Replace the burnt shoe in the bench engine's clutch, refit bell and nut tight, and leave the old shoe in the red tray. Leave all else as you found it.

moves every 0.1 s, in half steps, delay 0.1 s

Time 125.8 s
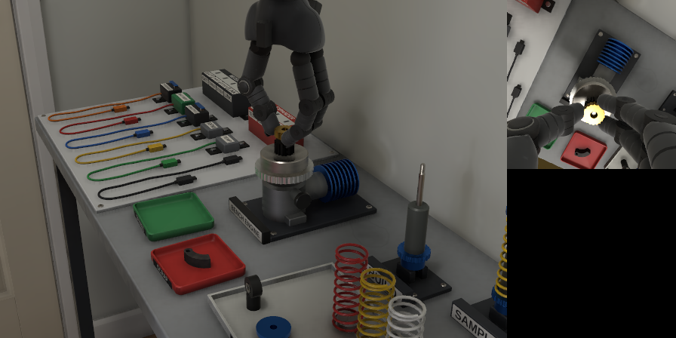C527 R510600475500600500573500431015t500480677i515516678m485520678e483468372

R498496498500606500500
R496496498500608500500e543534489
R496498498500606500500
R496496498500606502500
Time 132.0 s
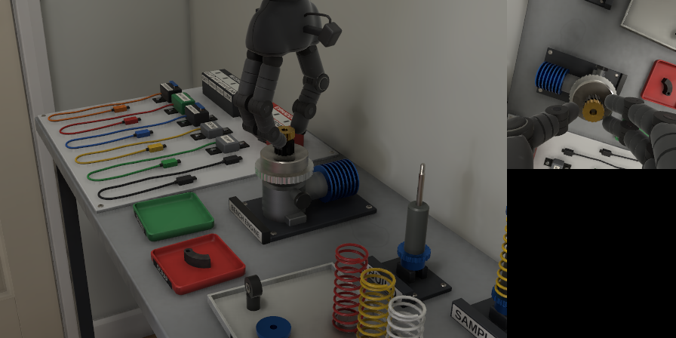C527 R511600475500600500433500426031t500473677i515526678m485526678e478464375

R496498500500390500500e450480526
R496498498500398498500
R498496500500408498500e479494510
R498498500500414500500e500502502
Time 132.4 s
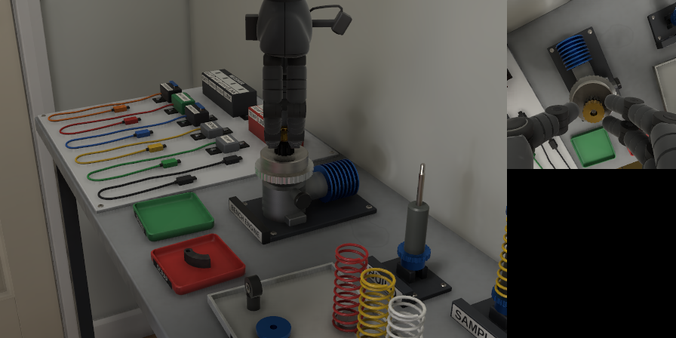C527 R510600475500600500506500400031t500473677i515526678m485526678e466459380

R500500500500416500500e510504497
R498498500500416500500e506502498
R496498500500414500500e504502500
R496498498500414500500e494498504
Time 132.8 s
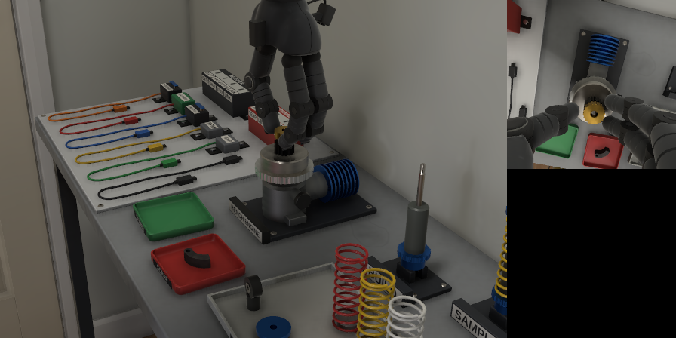C527 R510600475500600500564500423031t500473677i515526678m485526678e466459380

R496498498500414500500e498500502
R498498498500414498500e504502500
R498498500500414498500e504502500
R498498500498422500500e510504499
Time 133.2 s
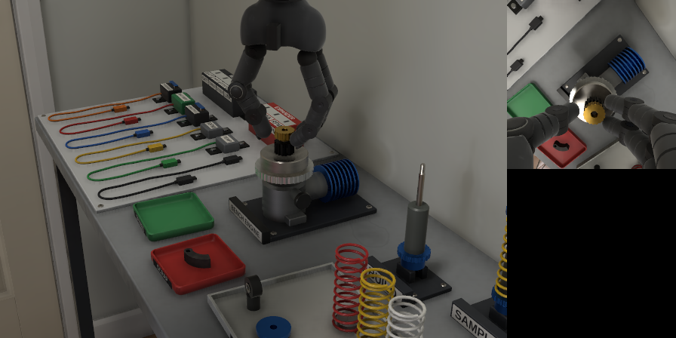C527 R510600475500600500597500477031t500473677i515526678m485526678e465459380

R498498498498432500500e527512490
R500498498500452500500e531512486
hold
hold
